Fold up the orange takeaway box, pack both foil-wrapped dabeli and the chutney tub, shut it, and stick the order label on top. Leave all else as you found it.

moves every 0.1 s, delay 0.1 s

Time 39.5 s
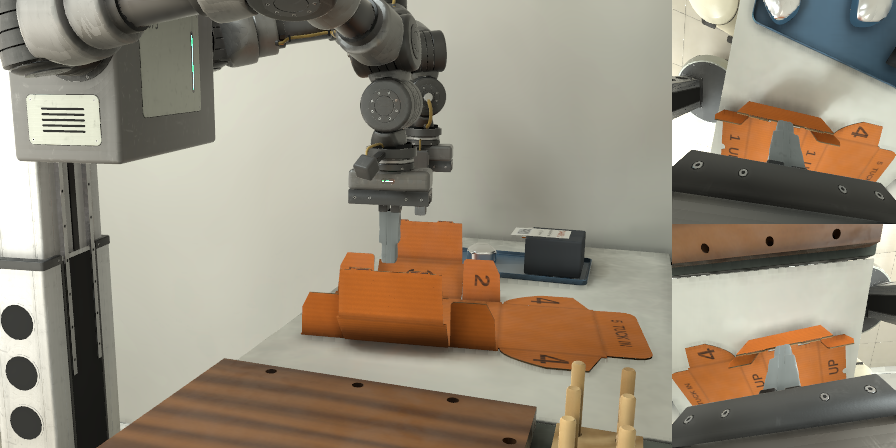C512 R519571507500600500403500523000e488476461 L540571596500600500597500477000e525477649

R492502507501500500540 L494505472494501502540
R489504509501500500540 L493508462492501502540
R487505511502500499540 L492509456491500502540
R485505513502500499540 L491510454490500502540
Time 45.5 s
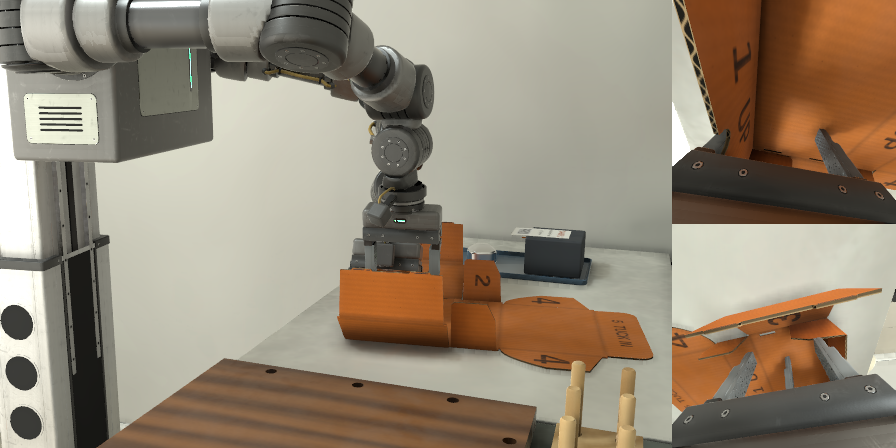C512 R529585520503599510403501524081e493490470 L519605542491595469597501476091e526512618

R548499485499500498500
R547504485499500498500
R537518488499500498500
R525532492500500498500
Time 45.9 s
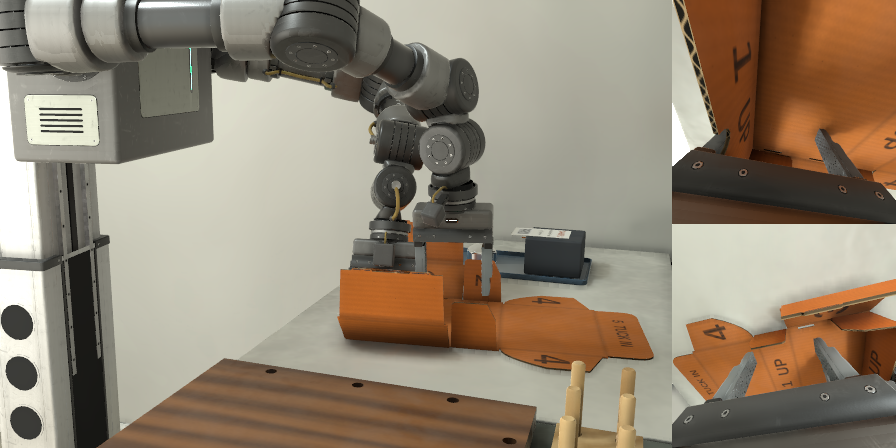C512 R547587515506599509403504524081e496492479 L519605542491595469597501476091e526512618

R514538495
R505534498 L500511500
R496518501
R491501503
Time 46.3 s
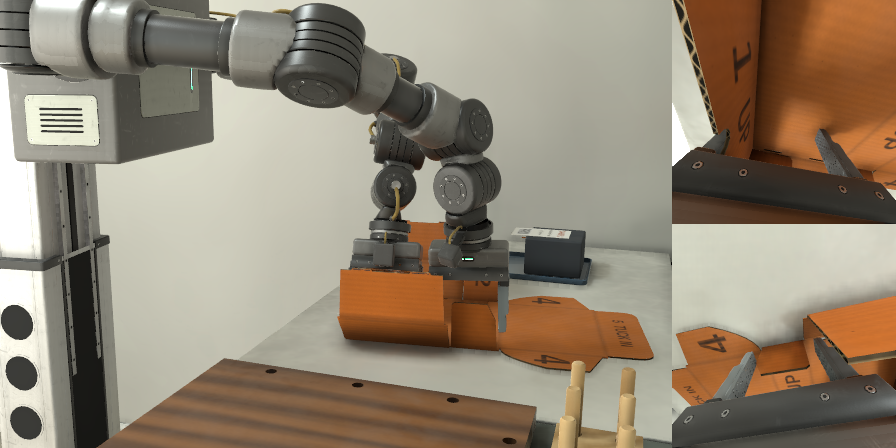C512 R549599514507599509403505524081e496502482 L519605542491595469597501476092e526512618

R489491503
R486487504
R482485504501500503500e499484488
R478485504501500506500e499484491
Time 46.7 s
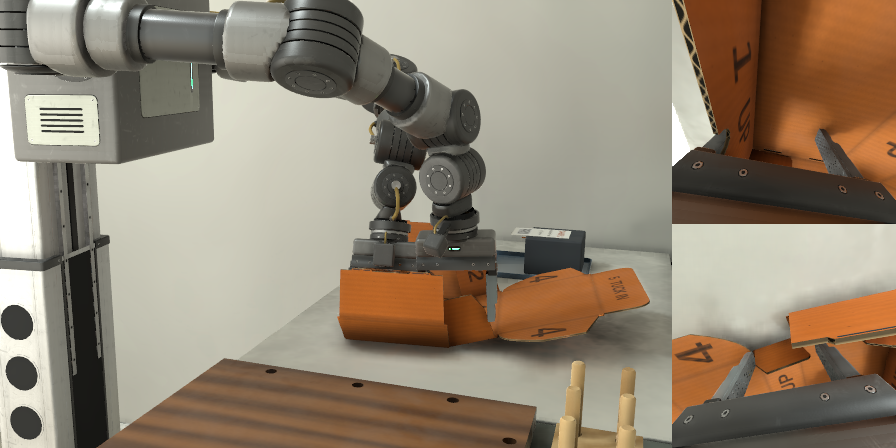C512 R544593515508599509403506525082e495496476 L519605542491595469597501476091e526512618

R475488505501499508500e499488493
R473491507502499508500e498492493 Le499505495
R472495507502499509500
R472499507502499509500
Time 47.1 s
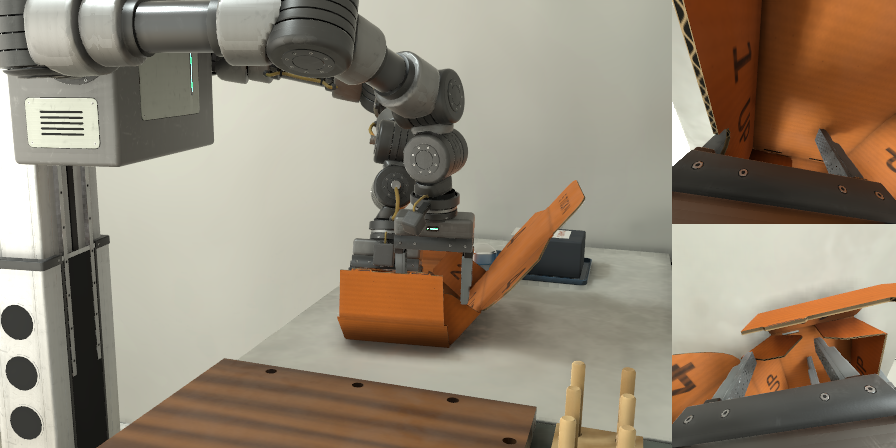C512 R535588518501599511403498524081e494492473 L519605542491595469597501475092e526512619

R472506507
R476509507501500503500
R484511504500500498500
R493511501499501494500
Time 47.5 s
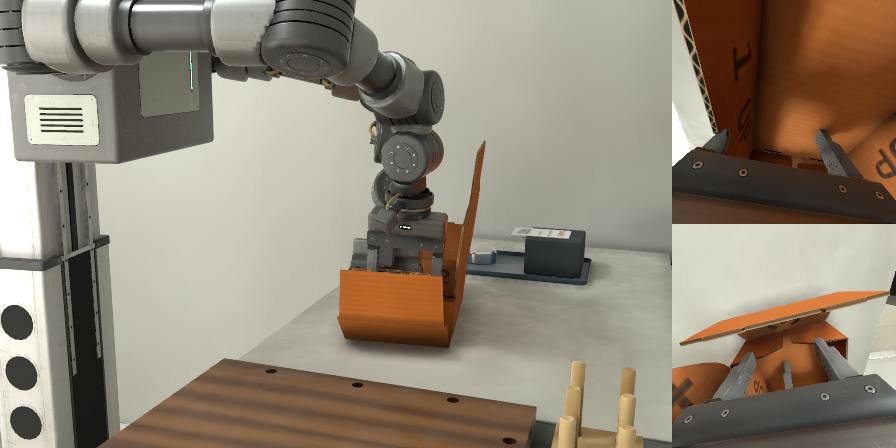C512 R524589521498599511403496524081e493493469 L519605542491594469597501475092e526511618

R497509500499501496500
R499507499499500500500
hold
hold
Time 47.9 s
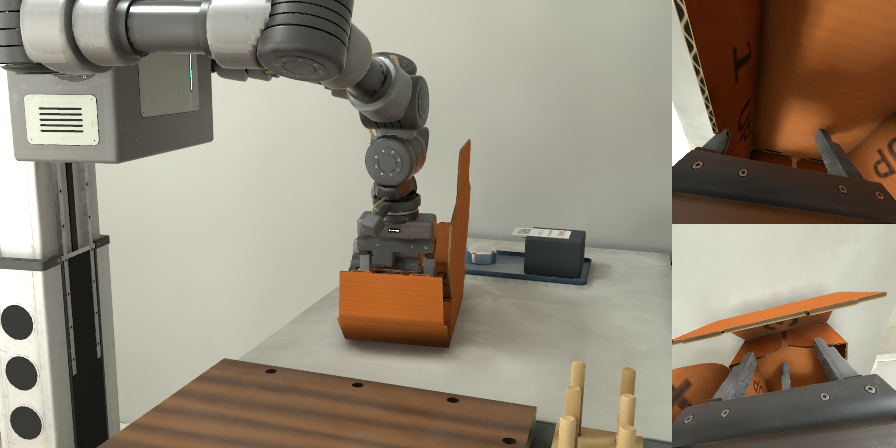C512 R523590521503599510403501524080e492493468 L519605542491594469597501475092e526511618

L498496500
L497480500
R500507500 L497461501
L497452505500501501500
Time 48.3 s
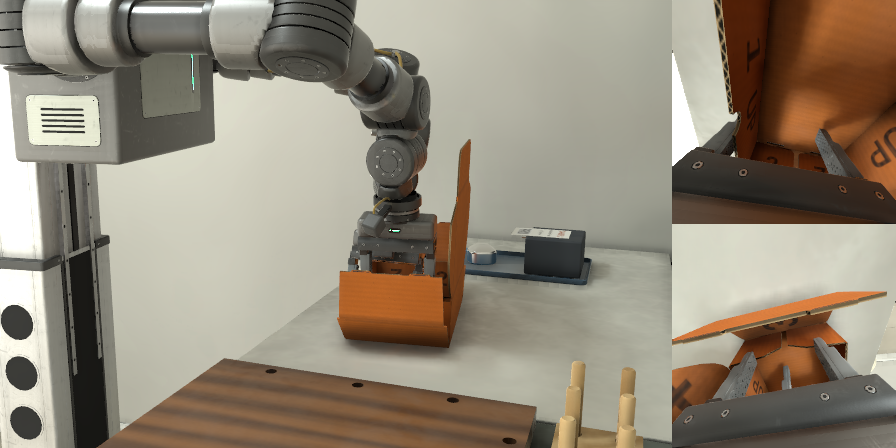C512 R523590521503599510403500524080e492493468 L518597542488595470597504475092e527506620

L502458513502506497500
L507469522503511493500e503464511
L510480527503514491500e502470515
L511488529504515491500
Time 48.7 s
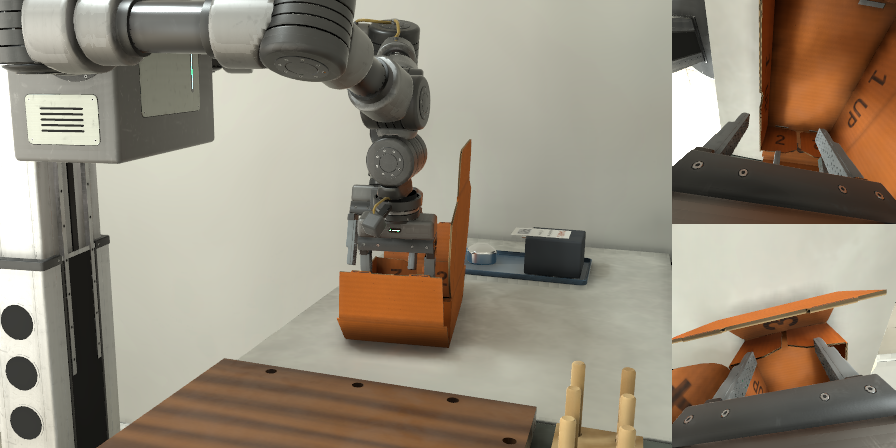C512 R523590521503599510403500524080e492493468 L519582549492596473593498465092e529495624

L511491529504514491500
L512492529504514490500
L512492529504515490500
L511492529504515490500
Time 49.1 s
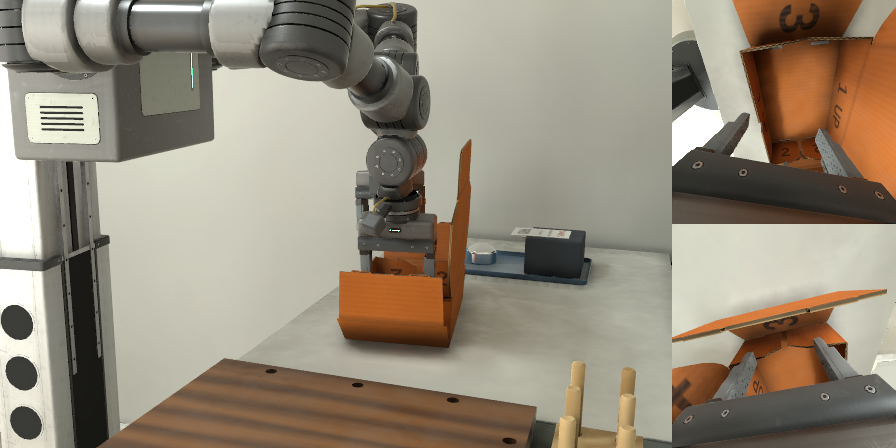C512 R523590521503599510403500524080e493493468 L524578563503598480580486442092e528485633

L511492530504514490500
L512492529504514490500
R499507499 L512493528504515490500e495486518
L512494528504515491500
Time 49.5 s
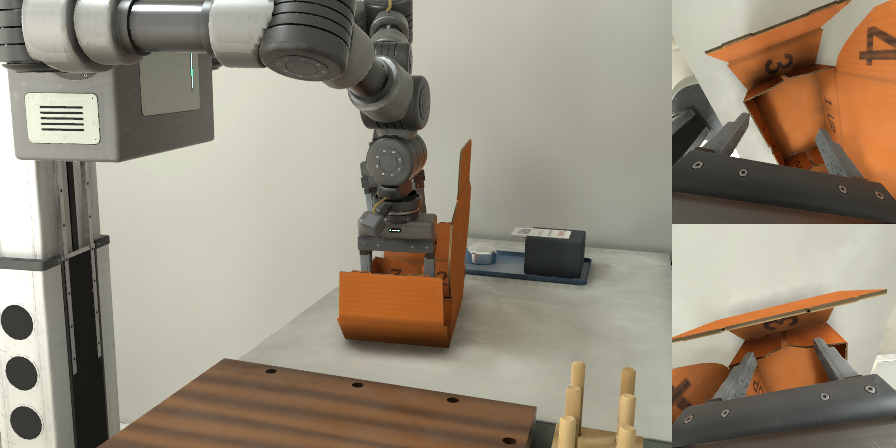C512 R523590521503599510403500524080e492493468 L529574576514598484563478425092e527479642

L512494529504514491500
L513495529505514491500
L514497528505514491500
L515498528505515491500
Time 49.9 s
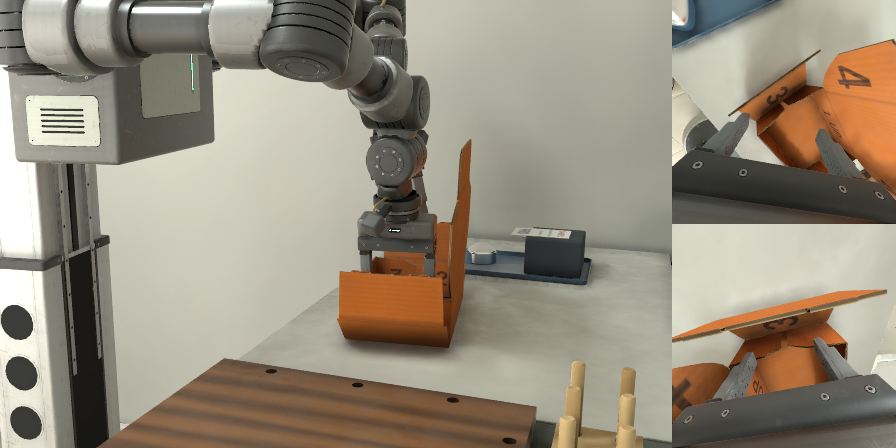C512 R523590521503599510403500524080e492493468 L534572587523596486544476413092e524477650

L516500528506515491500
L516502528506514492500
L517503528507514492500e491501524
L518504528507515492500e490502524
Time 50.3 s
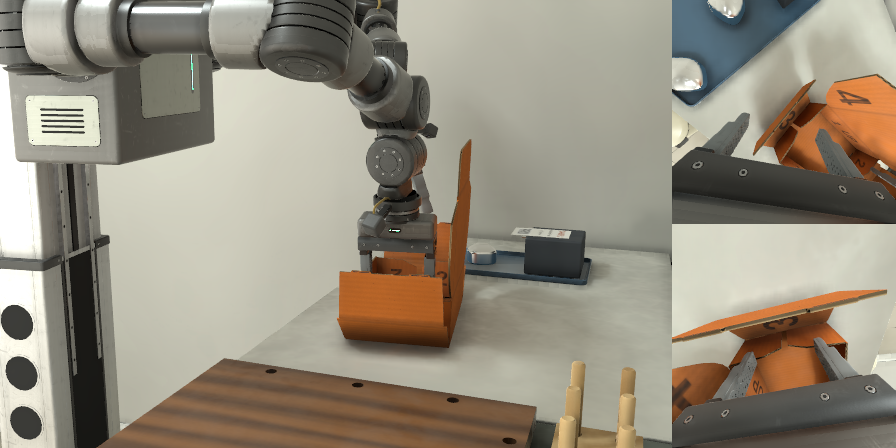C512 R523590521503599510403500524080e492493468 L541572602534593488518481403092e520477664

L518506526507515492500
L517509524507514492500
L515513518507514492500
L513518513507515493500
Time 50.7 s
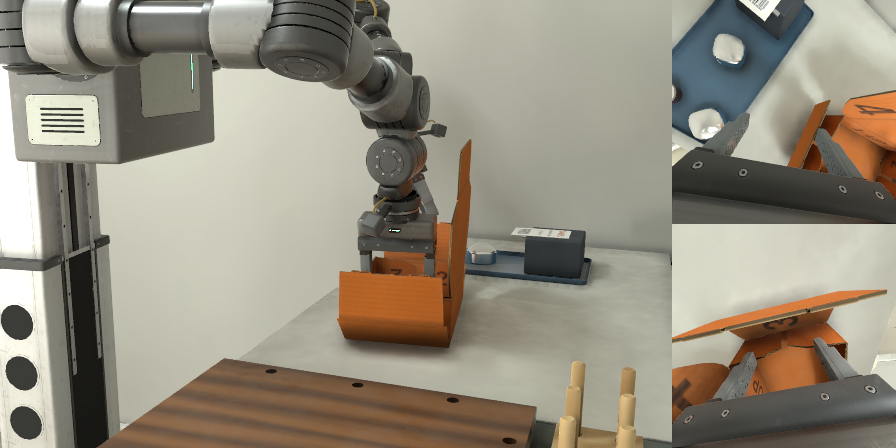C512 R523590521503599510403500524080e492493468 L548574611541590489497489401092e517480671

L510523506506515493500
L507525502506513493500
L504516500504508496500
hold
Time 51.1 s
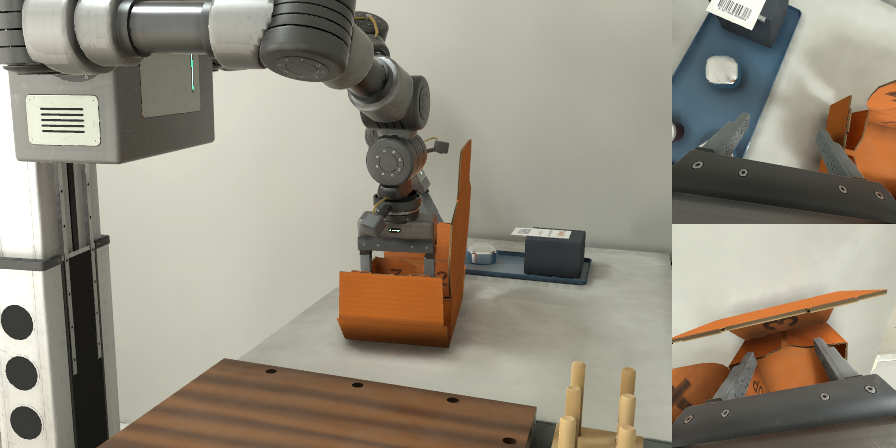C512 R523590521503599510403500524080e492493468 L551584614548587488477500403092e515488675

hold
L500501499
L501502499500500500460
L500506496500500500460
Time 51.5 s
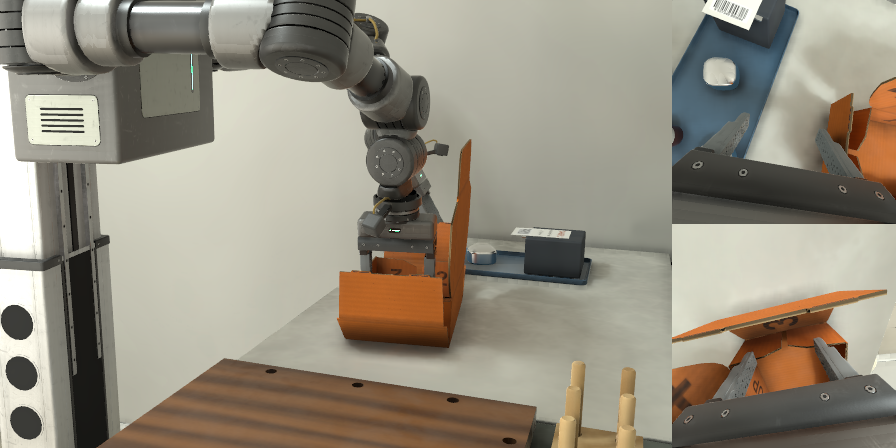C512 R523590521503599510403500524080e492493468 L551584613548587488476500403092e515489675

L499511491500500500460
L498513486500500500460
L497511481500500500465
L496507478
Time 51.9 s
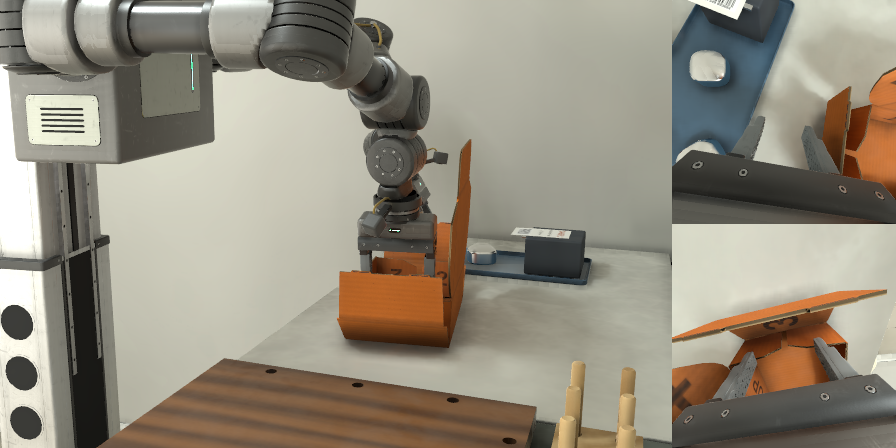C512 R523590521503599510403500524080e492493468 L550589608548587488476500403044e519493669

L496503476
L495498478
L496493480
L496490479
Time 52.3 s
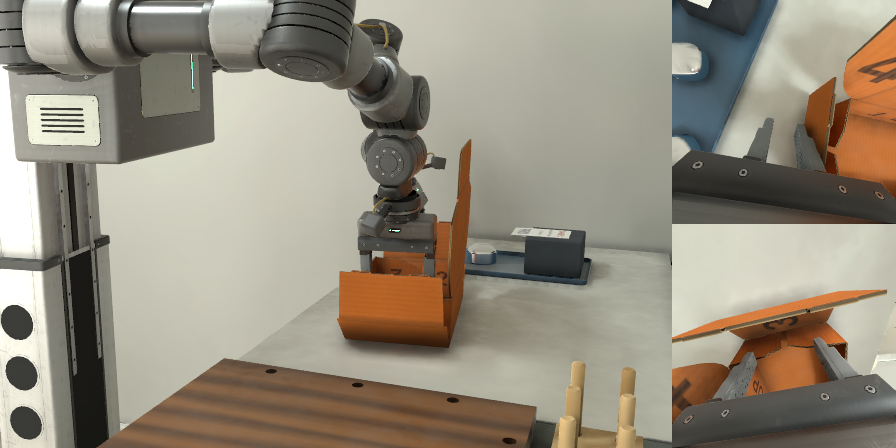C512 R523590521503599510403500524080e492493468 L548588599548587488476500403030e523493659

L495490476
L494492472
L494495469
L494498470
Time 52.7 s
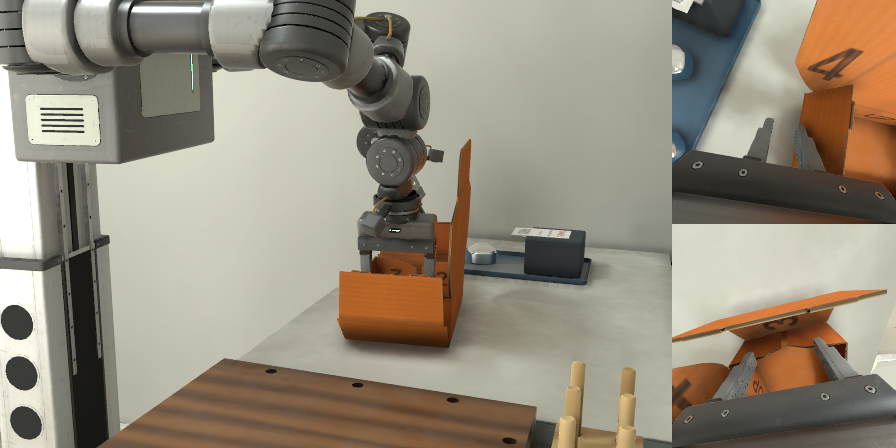C512 R523590521503599510403500524080e492493468 L545584587548587488476500403030e527490646

L495502474e506500468
L496507480e503504476
L497512485e502508483
L499517490
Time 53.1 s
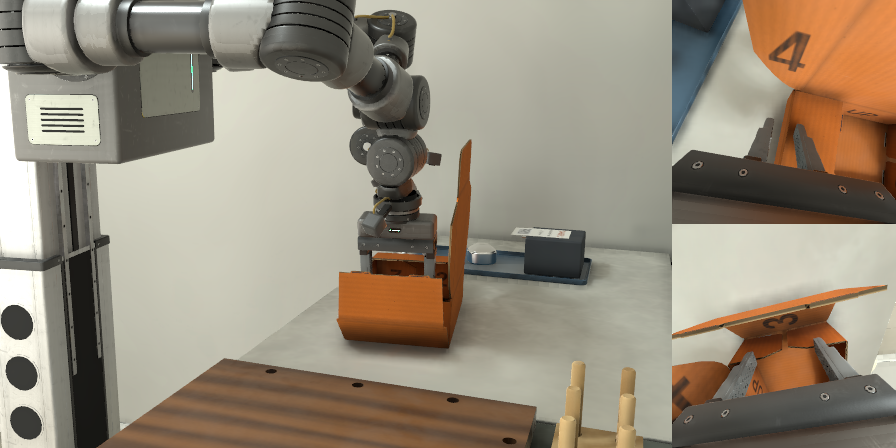C512 R523590521503599510403500524080e492493468 L543586579549586488476500403030e528491635

L500522496
L501525500
L501526502
L501526504
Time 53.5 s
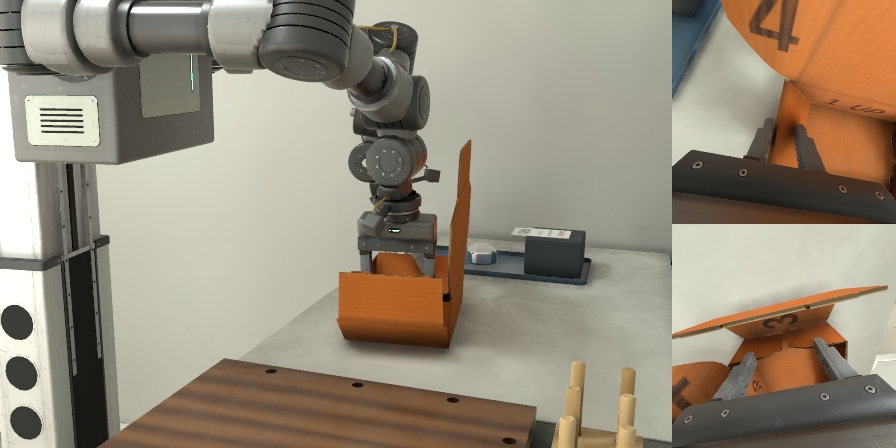C512 R523590521503599510403500524080e492493468 L542595577548587488476500403031e528499634

L502523504
L502515504
hold
hold
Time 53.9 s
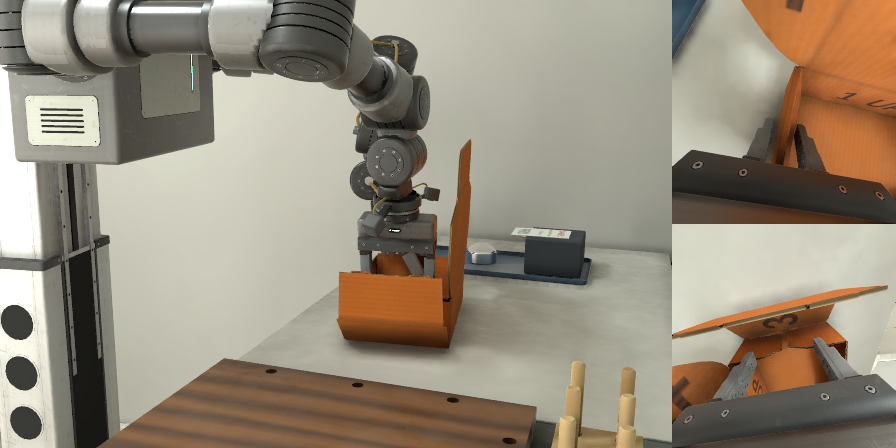C512 R523590521503599510403500524080e492493468 L542600578548587487475499403031e528503635

hold
L502505504501500500469
L502508505
L503508507
L503508508
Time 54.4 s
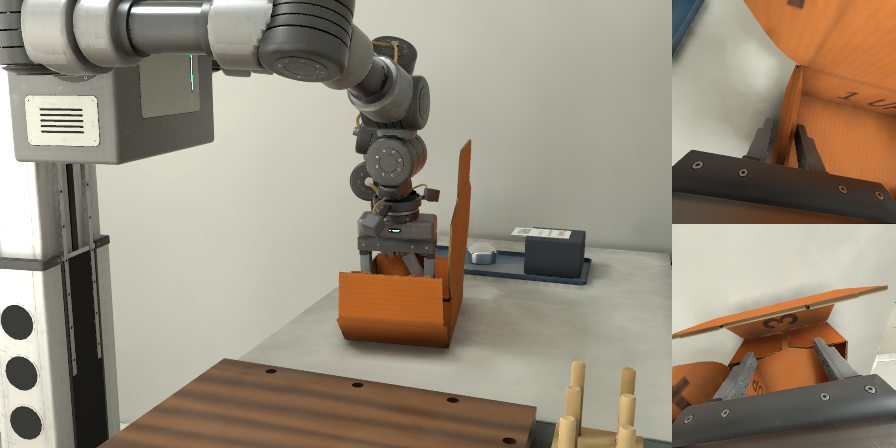C512 R523590521503599510403500524080e492493468 L542601578548587487475499403030e528504635

L504507508
L503507505
hold
hold
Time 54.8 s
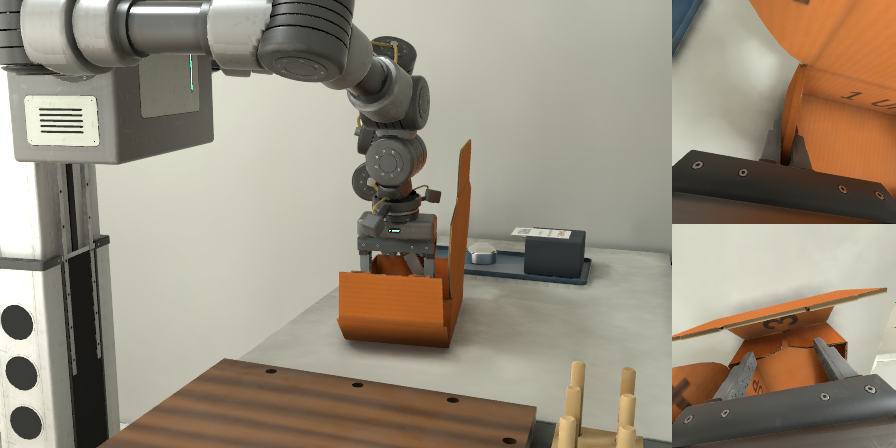C512 R523590521503599510403500524080e492493468 L542601578547587488476500403009e528504636

hold
L503509505500500498506
L503511505
L503513505
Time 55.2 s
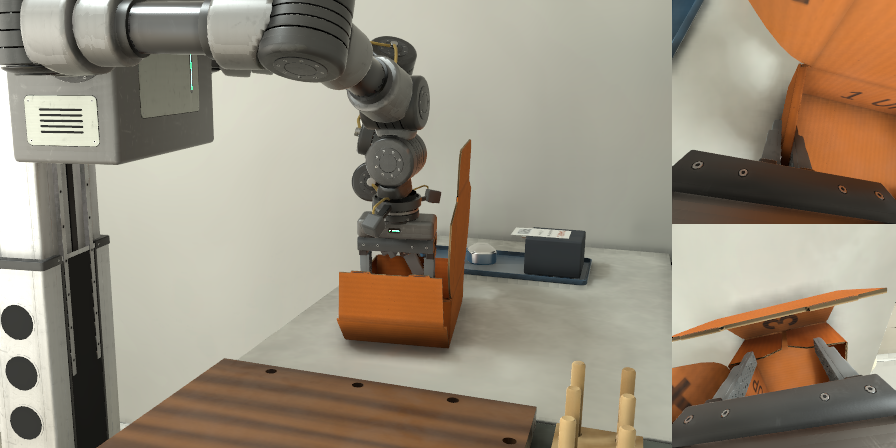C512 R523590521503599511403500524080e492493468 L542601578547587488476500403009e527504636

L503515504
L502517504
L502518504
L503518504
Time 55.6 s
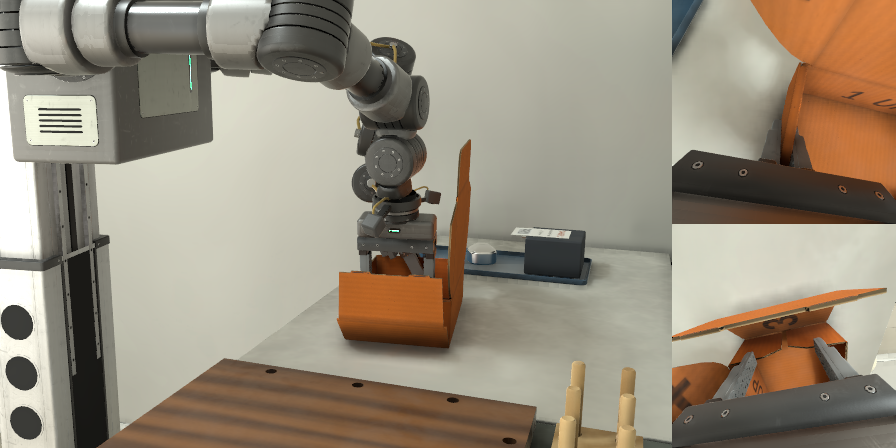C512 R523590521503599510403500524080e492493468 L542602578547588488476500403010e527505636

L503517504500501497506
hold
hold
L504512504e499507501
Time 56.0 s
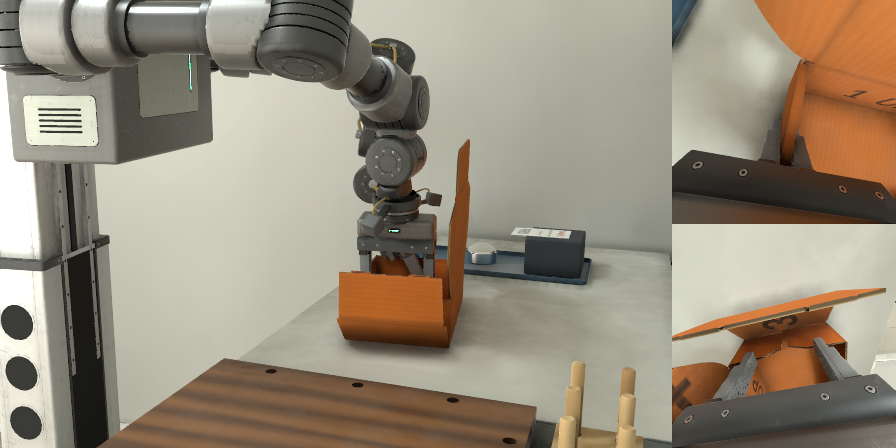C512 R523590521503599511403500524080e492493468 L542603579546588488476500403010e527505636

L504508504e499504500
L504507504
hold
R500507500
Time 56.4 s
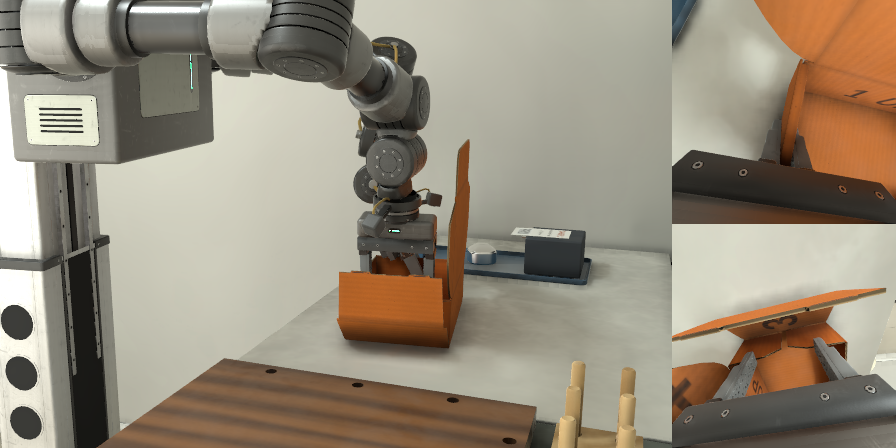C512 R523590521503599511403500524080e492493468 L542603579546588488476500403010e527504636

hold
R500505500500500500460
R498492501500500500460
R495477501499499500460 L504508504
R494465498498495499469e497469495
R493463494496491498500
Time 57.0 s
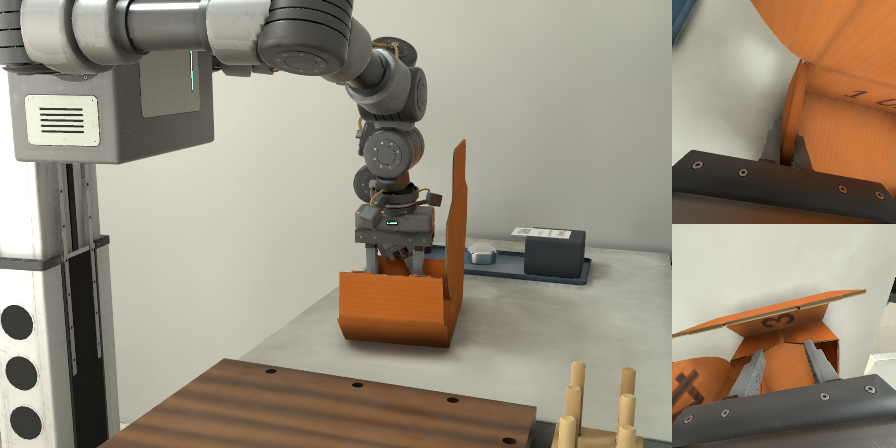C512 R521583521503599510403501523040e492486466 L542603579545588488476500403010e527504636

R494473489495488497500
R495486487495485496500
R496494486494484496500
R497497485494484496500
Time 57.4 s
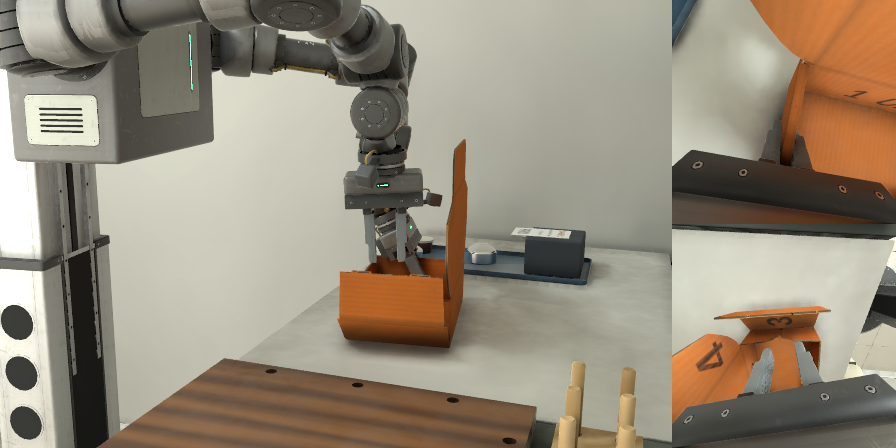C512 R518573516508600504400507503031e489477464 L542603579545588489476500403010e527504636

R497498486494483496500
R497498486494483496500
R498497485494484495500
R498497486494484495500
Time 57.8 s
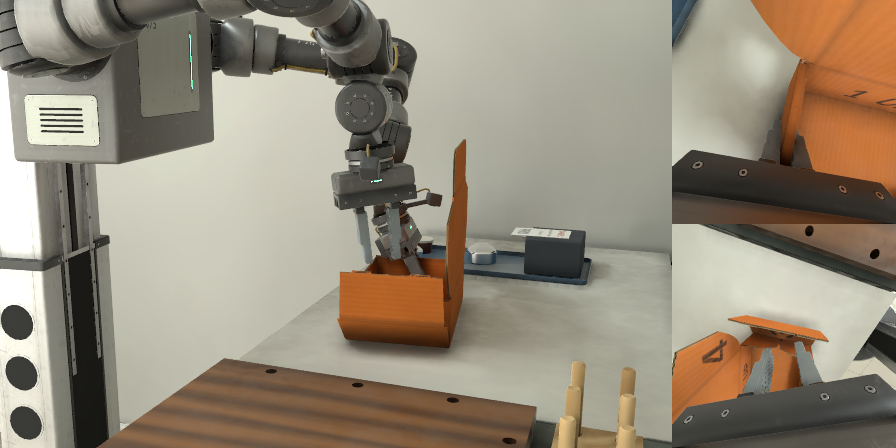C512 R516571509514599498404513477031e487474460 L542603579545588488476500403010e527504636

R498499486494484496500
R498500487494484496500
R499501488494484496500e496494495
R500502488494484496500
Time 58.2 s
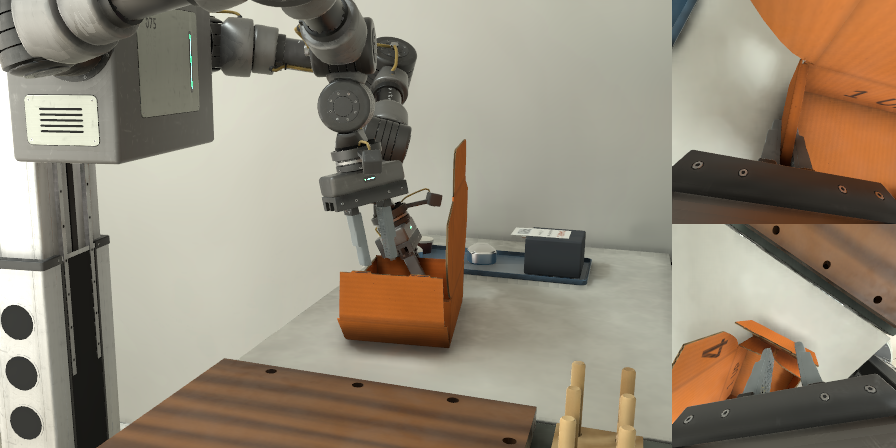C512 R515570504521598494412517456031e486472458 L542603579545588488476500403010e527504636

R501504489494484496500
R502507490493483496500
R503509492493484496500
R504511493493484496500
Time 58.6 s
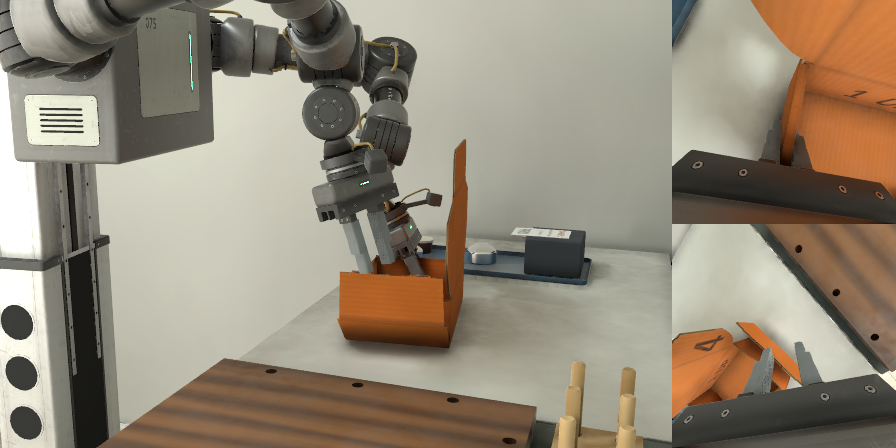C512 R514572499530595491427517433031e484472455 L542603579545588489476500403010e527504636

R506514494492484496500
R508516495492484496500
R508517496492485496500
R509519497492485496500
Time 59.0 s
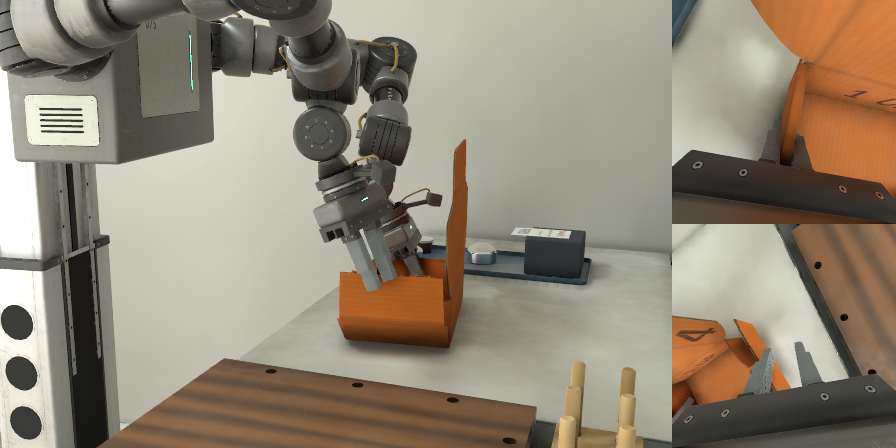C512 R517578495539591489449511415031e485479455 L542603579545588488476500403010e527504636

R509520497492484496500
R509519499492485497500
R510517509494488497500e505523505
R511514520496492498500e509523513 L504508504499501496500
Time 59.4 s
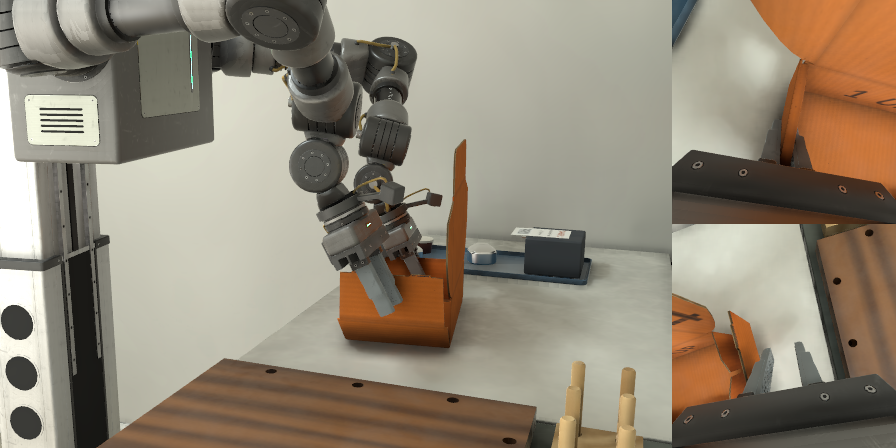C512 R520586495546588487470502405031e487487456 L542603579545588489476500403010e527504636

R508506520498496499500e509509517 L504508503
R506497516e509497516
R505492518e509494518
R507490524
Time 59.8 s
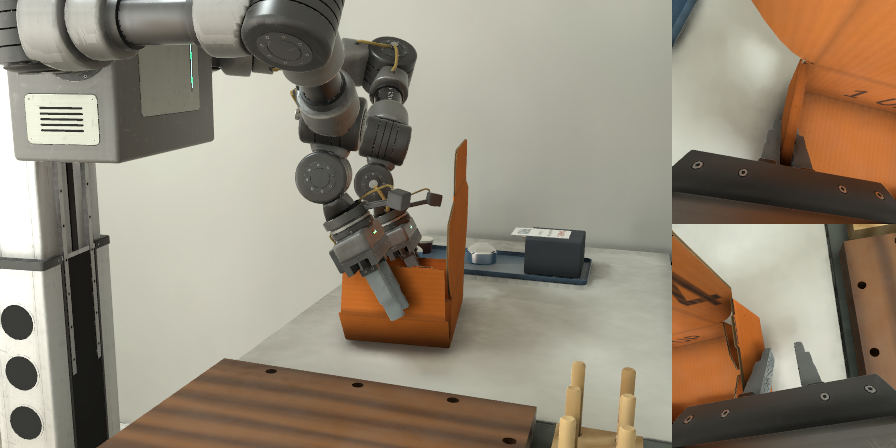C512 R523588501548587488475500403030e490489461 L542603579545588488476500403010e527504636

R509492530 L503508504
R510494531
R508498530
R507501526 L503508503
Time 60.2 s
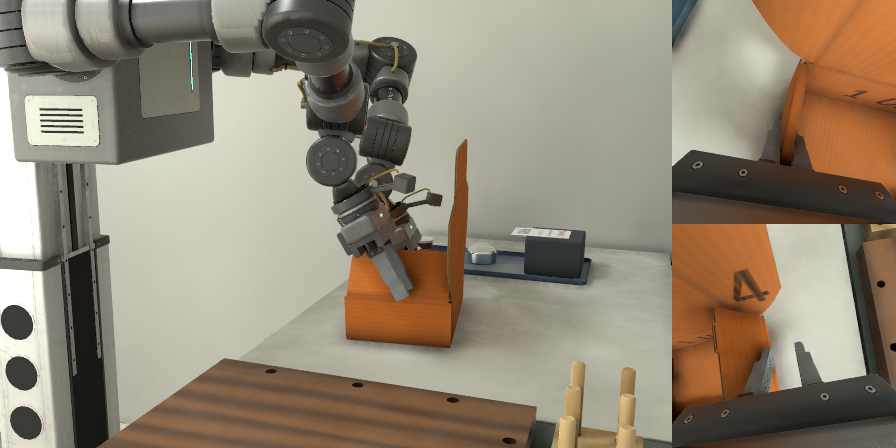C512 R526584514548587488475500403030e495487475 L542603579545588488476499403009e527504636

R506506521
R505512515
R503517509
R502521504
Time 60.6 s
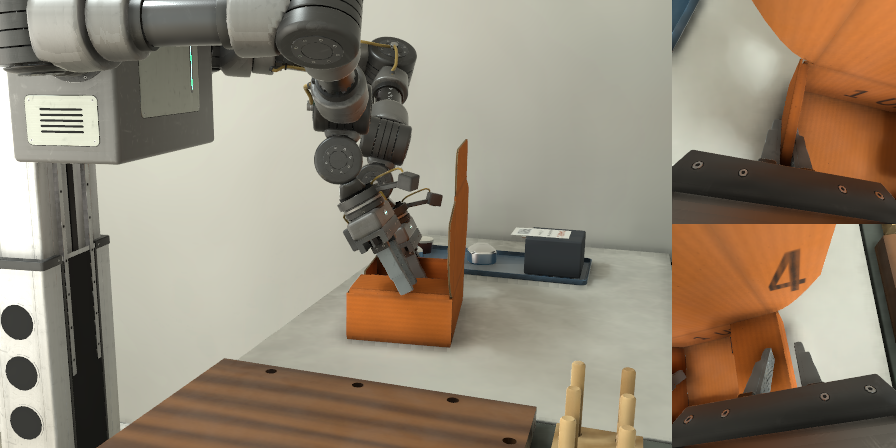C512 R528586522549587488475500403030e496491482 L542603579545588489476500403010e527504636

R501525501
R501526498 L503508501
R501525496499500501497e499516503
R500523496
